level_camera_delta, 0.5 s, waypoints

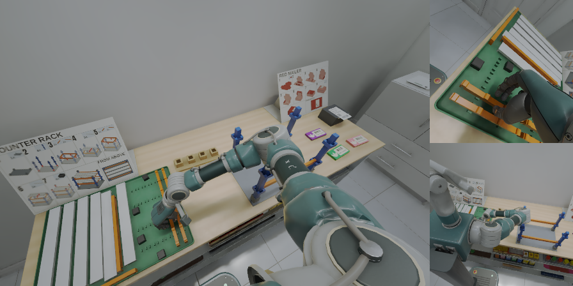R -178 706 211, 13 99 6, -89 15 -43, 17, tips 15 31 124, 24 63 125, 6 63 125, -10 40 66, -21 39 60. Base. Head -26 48. Camera 1603, 0 75 67, 100 0 0

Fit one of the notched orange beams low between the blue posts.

R500521500500500500501t500500500i500500500m500500500r500500500l500499500 B500500500
